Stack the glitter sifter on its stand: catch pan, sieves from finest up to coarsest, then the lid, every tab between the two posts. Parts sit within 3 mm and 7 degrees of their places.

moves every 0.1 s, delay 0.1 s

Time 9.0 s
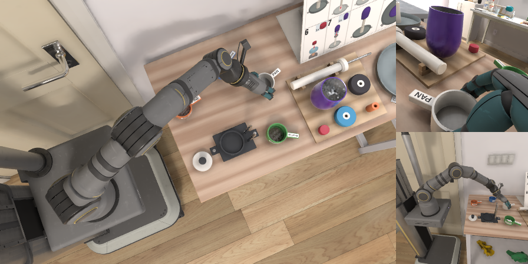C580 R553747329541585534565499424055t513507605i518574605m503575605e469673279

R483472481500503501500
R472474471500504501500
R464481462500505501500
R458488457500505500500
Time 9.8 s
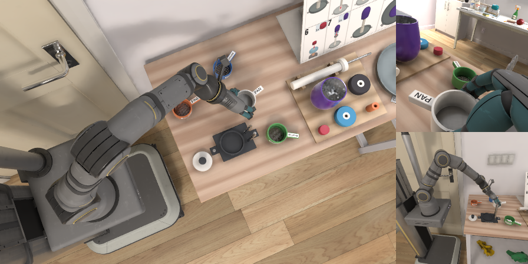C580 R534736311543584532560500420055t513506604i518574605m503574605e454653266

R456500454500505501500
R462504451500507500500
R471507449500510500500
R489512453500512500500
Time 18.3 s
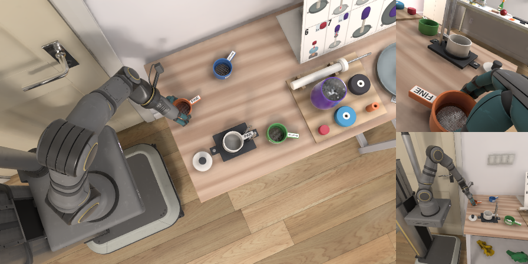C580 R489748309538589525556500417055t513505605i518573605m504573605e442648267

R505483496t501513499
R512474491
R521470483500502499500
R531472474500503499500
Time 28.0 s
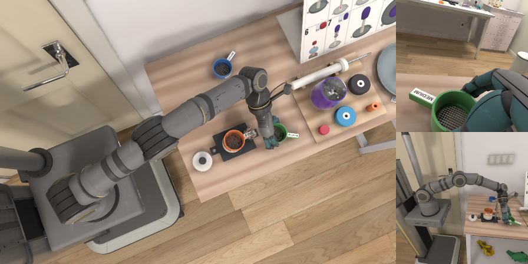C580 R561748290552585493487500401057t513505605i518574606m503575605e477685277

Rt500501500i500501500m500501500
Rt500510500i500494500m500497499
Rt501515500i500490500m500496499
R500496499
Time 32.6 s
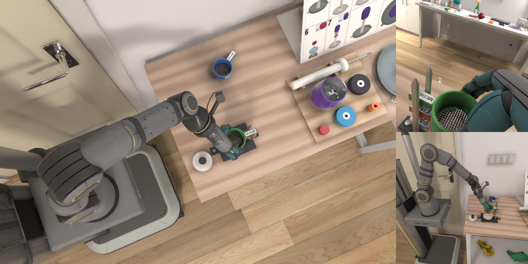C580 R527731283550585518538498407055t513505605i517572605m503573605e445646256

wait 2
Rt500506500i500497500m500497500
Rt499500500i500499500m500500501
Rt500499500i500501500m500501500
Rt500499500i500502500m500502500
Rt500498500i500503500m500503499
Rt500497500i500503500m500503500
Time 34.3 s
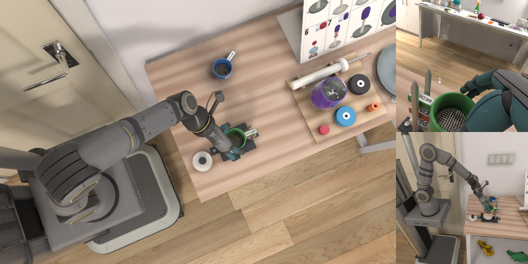C580 R527729283549585518538498408074t512496605i518583605m503583605e444645256

R497480538501484500500
R498490545500481500500
R497499550500480500500
R496505551500480500500
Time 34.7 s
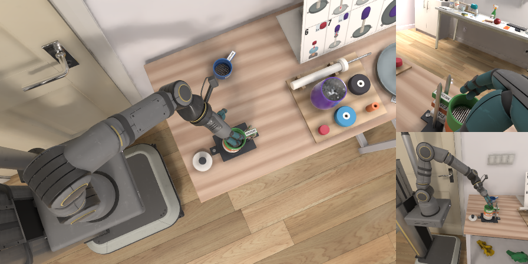C580 R525722294545585527552499415074t512496605i518583605m503583605e441644255

R495508552501481500500
R494513552501481501500
R495517550501481501500
R495521549501481501500e513511519
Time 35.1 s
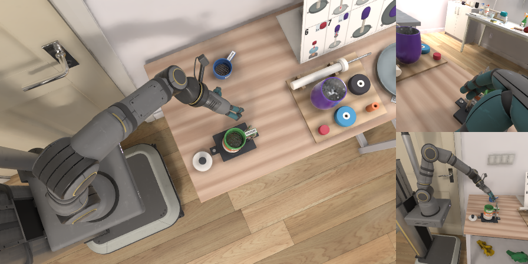C580 R523725312538585536570499429074t513496605i518583605m503583605e444646259

R495524548501481500500e513512521
R495526546500481500500
R496527542500482501500
R497524535500485501500
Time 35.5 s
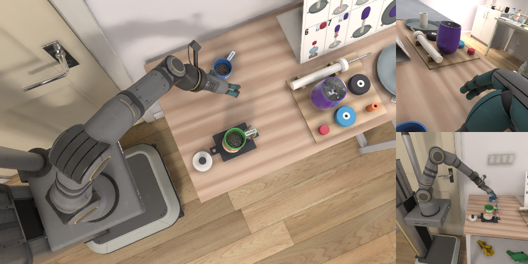C580 R521732328529585543584500445074t513496605i518583605m503583605e449650266

R498518525500489501500
R499511515500493500500
R500506507
R500502502
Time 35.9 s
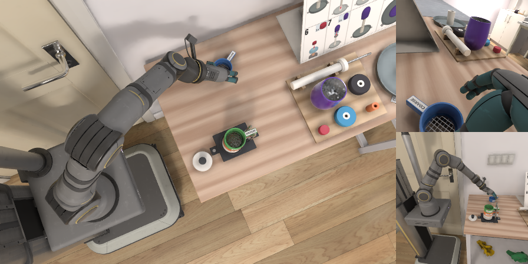C580 R520739338521586547591500458074t513496605i518583605m503583605e453654271

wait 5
R501499499
hold
hold
hold
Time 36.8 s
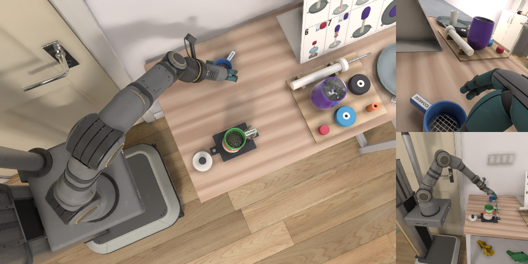C580 R520740339521586547591500459074t513496605i518583605m503583605e453655271

R502505501
R503510503
R503515505
R503517505
R502517503
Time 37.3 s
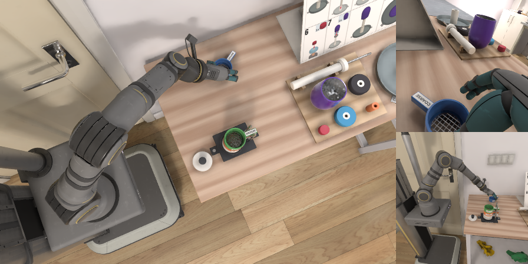C580 R520742340521586547591500459074t513496605i518583605m503583605e454656272

R502514502501500500500
R501508501
hold
hold
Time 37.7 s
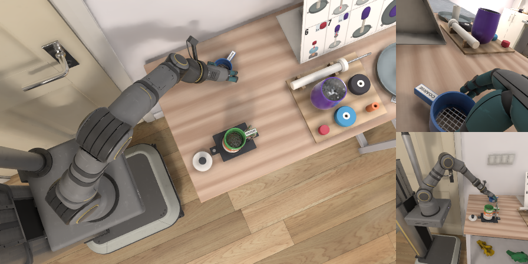C580 R521748341521586547591500459074t513496605i518583605m503583605e456659275

hold
Rt500502500i500498500m500497500
Rt500508500i500492500m500491500
Rt500505500i500497500m500499500
Rt500505500i500497500m500499500
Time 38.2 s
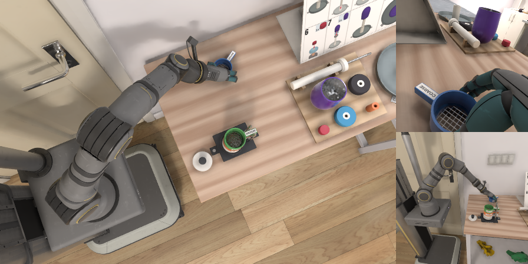C580 R521748341521586548591500459065t513500605i518578606m503578605e456659275

Rt500500499i500499500m500498500
Rt500503500i500496500m500495500
Rt500504500i500496500m500495500
Ri500496500m500496500
Ri500499500m500499500
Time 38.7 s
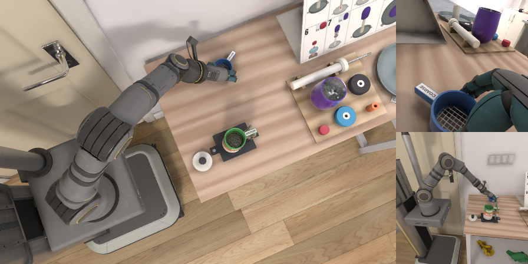C580 R521748341521586548591500459057t513504605i517574605m503574605e456659275

Rt500507500i500497500m500498500
Rt500512500i500494500m500497500
Rt501512500i500493500
R500498499t501513499i500492500m500494499
R500493499
R500486497500501500500i500491500
R499474489500503500500
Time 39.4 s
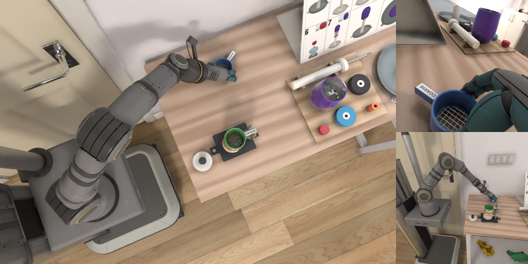C580 R521747341521586548591500459055t513506605i518574605m503574605e456659275

R498464479500505499500
R495459466500508499500
R493460456501510499500
R491464450501512500500
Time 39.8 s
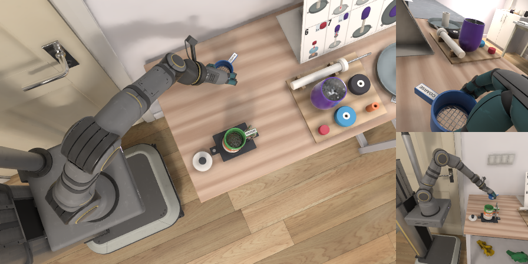C580 R520735334525585546589500454055t513506604i518573605m503573605e452653269

R490468446501513500500
R489472444500513500500
R488475442500514500500
R488477441500514500500
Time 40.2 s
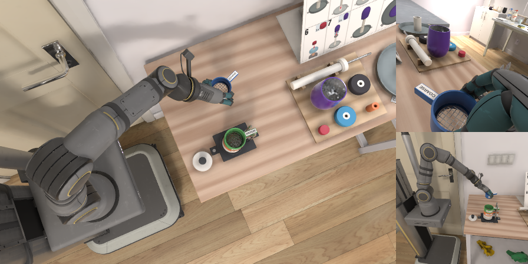C580 R517725316531584543581500442055t513506604i518573605m503573605e441645258

R490480441500515500500
R495485441499516501500
R502491442499517501500
R510499446499517501500
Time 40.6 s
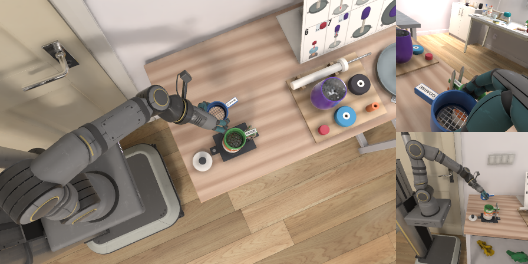C580 R514718297538584538570500429055t513506604i518573605m503573605e429642248

R516505453499516501500
R516509465499512501500
R514508477499508501500
R509505488
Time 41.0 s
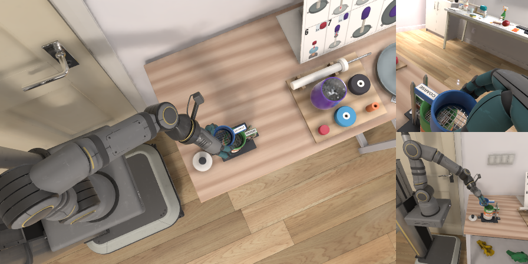C580 R518720282543585530557500418055t513506604i518573605m503573605e428641246

hold
R502501498500501500500
hold
hold
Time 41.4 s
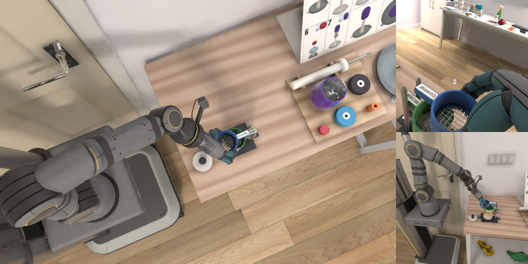C580 R520721279543585529555500416055t513506604i518573605m503573605e429642247

hold
hold
hold
R501500501
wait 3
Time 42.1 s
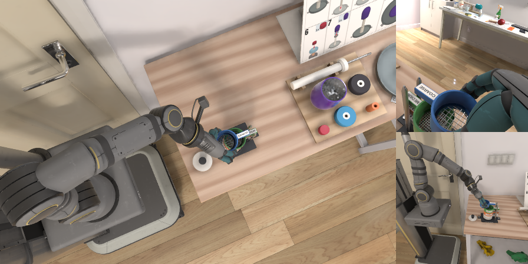C580 R520721280544585528555500416055t513506604i518573605m503573605e430642247

hold
R502500500500500499500
R505501501
R508501503501500498500
R512501504
R513501505
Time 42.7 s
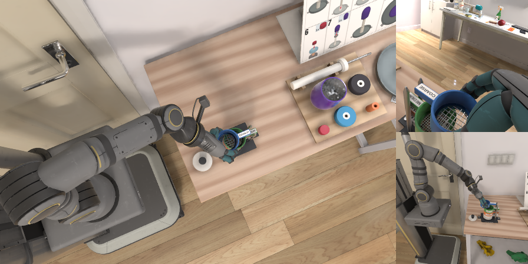C580 R521721280544585529555499416055t513506604i518573605m503573605e431642248

R514500505
R512502504
R510504504
R507507502
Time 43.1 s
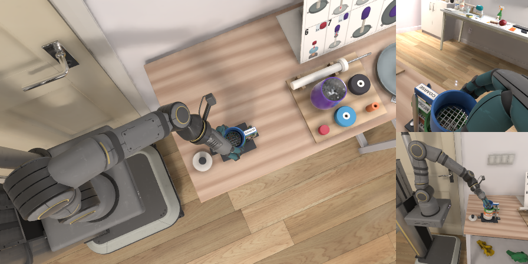C580 R525722282545584529555500416055t513506604i518573605m503573605e434642250

R504508501
R501507500
R500505500
hold
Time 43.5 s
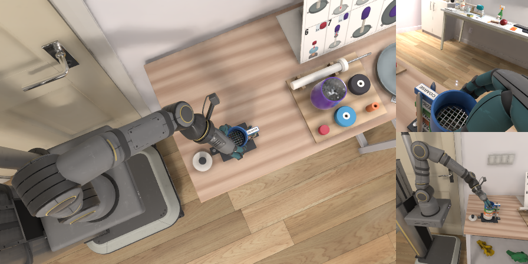C580 R527724283545584529555500416055t513506604i518573605m503573605e437643251

hold
Ri499492500m501495500
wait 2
Rt500506500i500496500m500498500
Rt500499500i501500500m499500500
Ri500501500m500501500
Rt500499500i500502500m500502500
Rt500498500i500502500m500503500
Rt500497500i500503500m500503500
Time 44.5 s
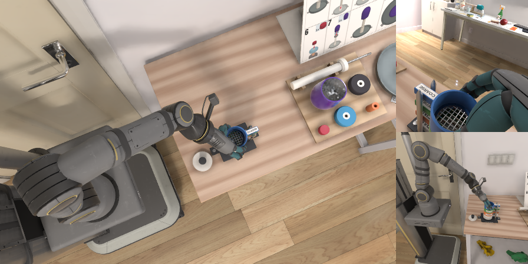C580 R527725283545584529555500416059t513504604i518575605m503575605e437643251

Rt500491500i500508500m500508500
Ri500506500m500506500
Rt500495500i500504500
hold
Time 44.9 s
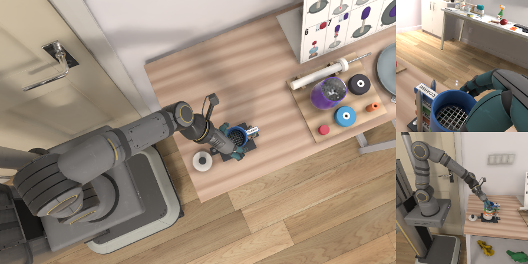C580 R527725283545584529555500416075t513495604i518583605m503582605e437643251

R500497499m500501500
R498492498
R493488495500503501500
R485486491499506501500
R478491487499511502500
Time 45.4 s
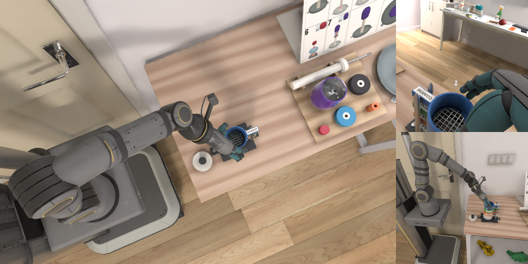C580 R526722282545584528554500416075t513495604i518583606m503583605e435643250

R473498485498515503500
R471506484498518504500
R471511484498519504500
R471517484499519504500
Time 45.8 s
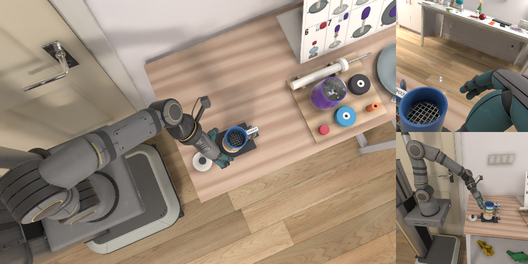C580 R517722277547586519539500408075t513495604i518583606m503583605e431642248

R472526484499519504500
R474533485499517504500
R477538487499515503500
R482535490500512503500
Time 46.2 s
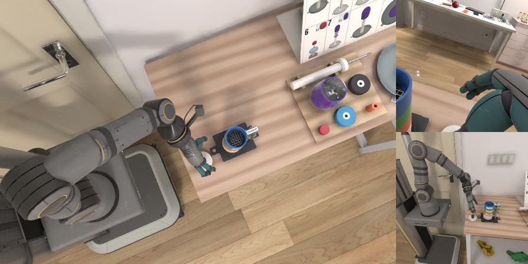C580 R507730271546588508519500402075t513495604i518583606m503583605e433642250

R488528493500508502500
R493518496500505502500
R497509498
hold
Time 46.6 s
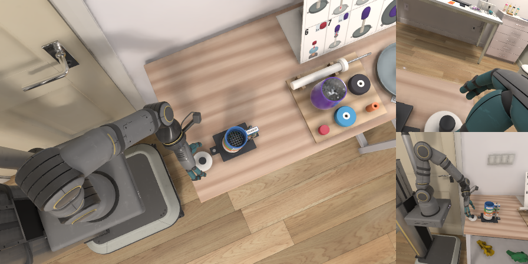C580 R503739269545589504509500400075t513495604i518583606m503583605e438643253

hold
R501500499
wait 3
R502504500t500506500i500495500m500494500
R503509500t500511500i500490500m500489500
R504514500t499512500i500489500m500488500
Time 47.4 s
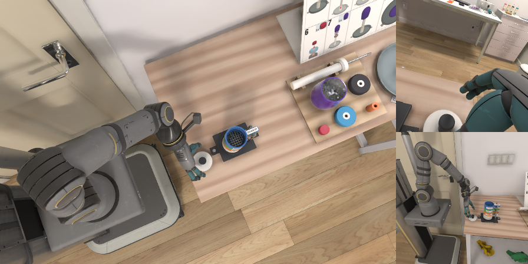C580 R503740269545589504509500400073t513497605i518582606m503582605e439644254

R504515499t499511500i500490500m500488500
R503514499t500511500i500489500m500488500
R502511500t500509500i500491500m500495500
R501507500t500503500i500495500m500495500
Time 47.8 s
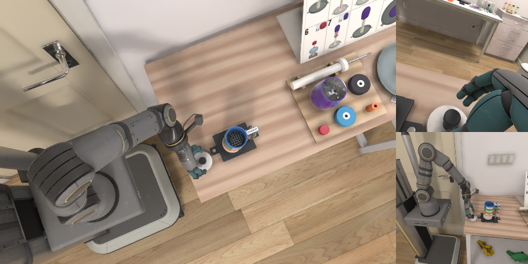C580 R504745269545589504509500400044t512510605i518568606m503567605e442645256

Rt500503500i500497500m500498500
R501501499i500496499
Rt500501500i500499500
Rt500501500
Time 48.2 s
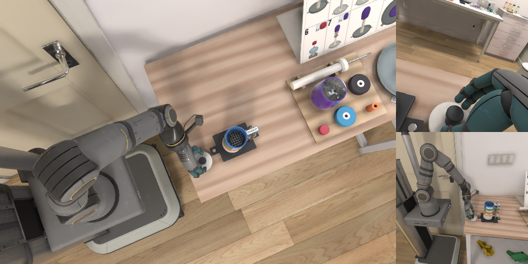C580 R504746269545589504509500400034t513516605i518562606m503562605e444646257

hold
Rt500505500i500494500m500495500
Rt500505500
Rt500506500i500493500m500495500
Rt500505500i500494500m500495500
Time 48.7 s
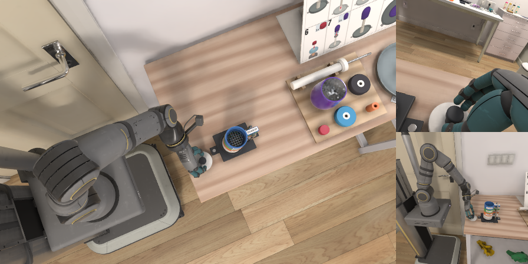C580 R504746269545589504509500400027t513519605i518558606m503559605e444646257

Rt500505500i500494500m500495500
Rt500503500m500495500
Rt500500499i500499500m500495500
Ri500499499m500494500
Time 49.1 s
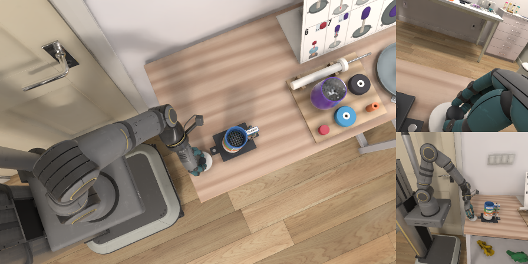C580 R504746269545589504509500400018t513522605i518553606m503553605e444646257

Rt500505499i500495499m500499500
Rt501510498i499493498m500500499
R500497500t501509499i499494499
R500492500i499495499
